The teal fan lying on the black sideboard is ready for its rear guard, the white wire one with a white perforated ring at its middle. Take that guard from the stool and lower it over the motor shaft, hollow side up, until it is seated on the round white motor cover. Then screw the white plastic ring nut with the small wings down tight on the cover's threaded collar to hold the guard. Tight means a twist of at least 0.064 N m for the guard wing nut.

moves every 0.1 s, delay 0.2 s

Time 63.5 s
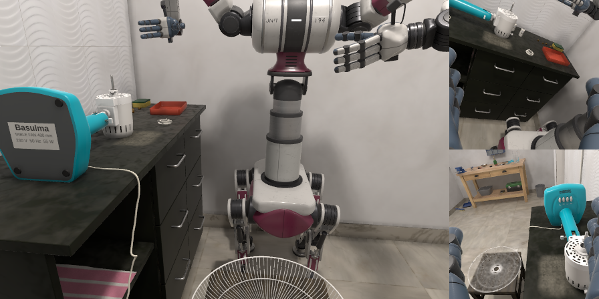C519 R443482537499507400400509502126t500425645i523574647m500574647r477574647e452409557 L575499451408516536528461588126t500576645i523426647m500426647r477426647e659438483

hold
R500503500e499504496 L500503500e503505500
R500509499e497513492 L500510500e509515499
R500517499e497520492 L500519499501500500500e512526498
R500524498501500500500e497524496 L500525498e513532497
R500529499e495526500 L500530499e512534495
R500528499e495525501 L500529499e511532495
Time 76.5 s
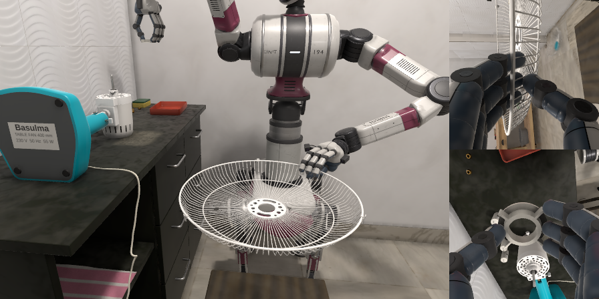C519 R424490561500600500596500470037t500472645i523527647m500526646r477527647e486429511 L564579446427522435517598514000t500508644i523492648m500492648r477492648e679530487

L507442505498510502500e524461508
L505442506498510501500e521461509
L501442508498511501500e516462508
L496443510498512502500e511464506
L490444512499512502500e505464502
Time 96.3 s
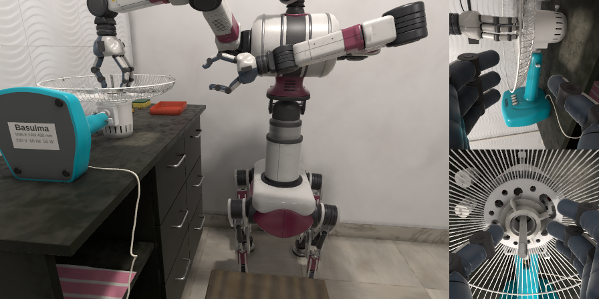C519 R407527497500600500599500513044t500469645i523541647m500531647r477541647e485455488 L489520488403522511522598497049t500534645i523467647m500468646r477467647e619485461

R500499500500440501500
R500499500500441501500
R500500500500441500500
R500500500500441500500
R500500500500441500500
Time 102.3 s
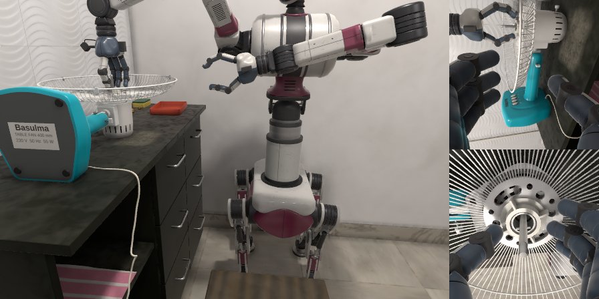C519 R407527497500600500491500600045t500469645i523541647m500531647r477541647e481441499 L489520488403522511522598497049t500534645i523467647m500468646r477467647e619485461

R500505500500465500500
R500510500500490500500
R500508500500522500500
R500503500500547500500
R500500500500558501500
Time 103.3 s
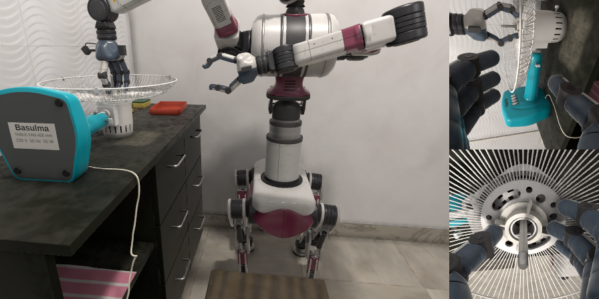C519 R407530497500600500537500593045t500469645i523541647m500531647r477541647e483450492 L489520488403522511522598497049t500534645i523467647m500468646r477467647e619484461

R500501500500559500500
R500501500500560500500
R500500500500560500500
R500500500500560500500t500501500
R500500500500560500500
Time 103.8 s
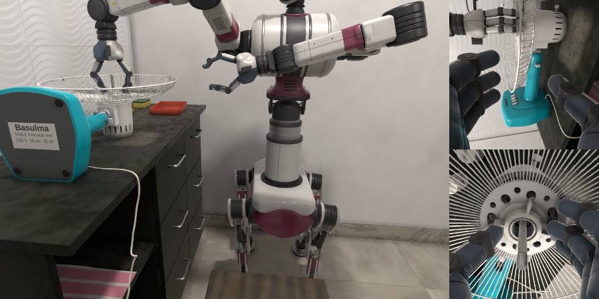C519 R407530497500600500599500510045t500469645i523541647m500531647r477541647e485460486 L489520488403522511522598497049t500534645i523467647m500468646r477467647e619484461

R500500501500560500500t500502500
R500500501500560500500
R500501500500560500500
R500501500500559500500t500501500
R500500500499559500500t500499500
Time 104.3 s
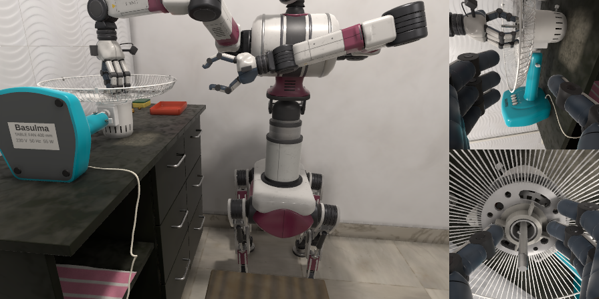C519 R407530497500600500555500416044t500470645i523541647m500531647r477541647e485468482 L489520488403522511522598497049t500534645i523467647m500468646r477467647e619484461

R500500500499560500500t500498500
R500500500500560500500t500497500
R500501500500560500500t500497500
R500501500500557500500t500497500
R500500500499544500500t500498500
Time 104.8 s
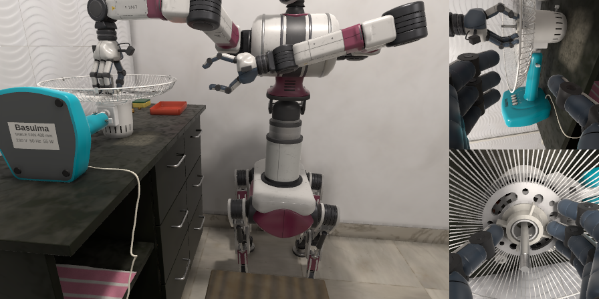C519 R407530497500600500451500413045t500469645i523541647m500531647r477541647e485475480 L489520488403522511522598497049t500534645i523467647m500468646r477467647e619484461

R500500500499529500500t500500499
R500500500500515500500t500502500
Rt500504500
Rt500506501
Rt500508500
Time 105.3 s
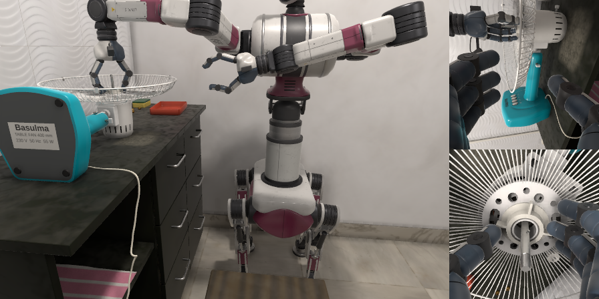C519 R407530497500600500411500454046t500467645i523541647m500531647r477541647e485477480 L489520488403522511522598497049t500534645i523467647m500468646r477467647e619484461

Rt500508500
R500501500500502500500t500507499
R500502500500507500500t500504499
R500502499500510500500t500500498
R500501499500510500500t500497498
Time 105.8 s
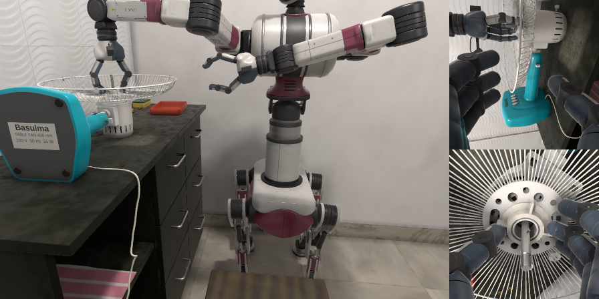C519 R407530497500600500410500456041t500472645i523541647m500531647r477541647e485477480 L489520489403522511522598497049t500534645i523467647m500468646r477467647e619484461

R500501499500509500500t500493498
R500501500500508500500t500492499m500499500
R500501500500507500500t500491500
R500501500500507500500t500494502
R500500500500506500500
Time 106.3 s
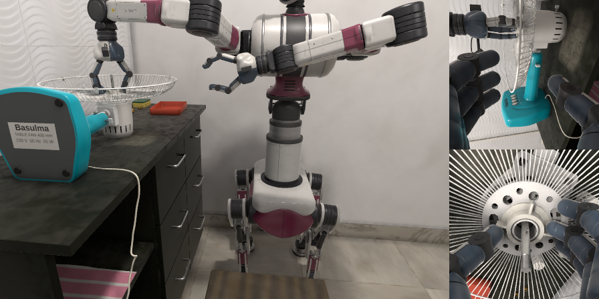C519 R407530497500600500404500472048t500465643i523541647m500531646r477541647e485478479 L489520488403522511522598497049t500534645i523467647m500468646r477467647e619484461

R500500501500506499500m500501500
R500500502500505499500
R500501502500504500500
Rm500499500
hold
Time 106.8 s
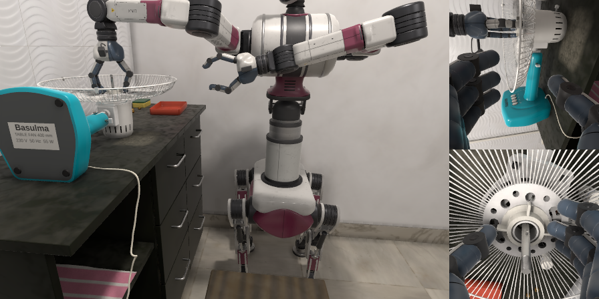C519 R407530497500600500402500481052t500462645i523541647m500532646r477541647e485479479 L489520488403522511522598497049t500534645i523467647m500468646r477467647e619484461

R500500500500500500500m500498501
Rm500497501
R500500501
Rm500497500
hold
Rm500497499
R500500501500499499500m500497498
R499500502m500498498
